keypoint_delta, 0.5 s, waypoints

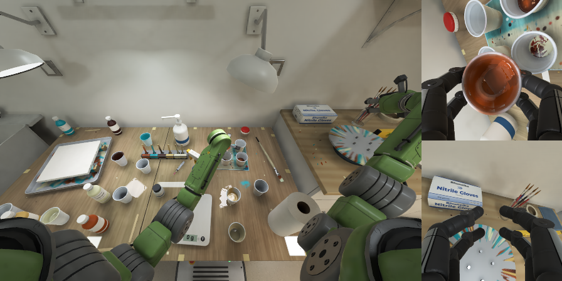R 699 333 513, 36 50 79, 88 -47 -10, 22, tips 18 -19 146, 18 19 146, -18 19 146, -18 -19 146. L 71 605 518, 16 77 62, -34 63 -70, 44, tips 18 30 146, 18 -29 146, -18 -27 146, -18 29 146. Base. Head 0 48. Camera 755, 0 75 67, 100 0 0

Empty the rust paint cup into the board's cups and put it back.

R501500500504498499496503500t500500500i500500500m500500500r500500500 L516535466467442576470449533t500496499i500507498m500505499r500494498 B500500500
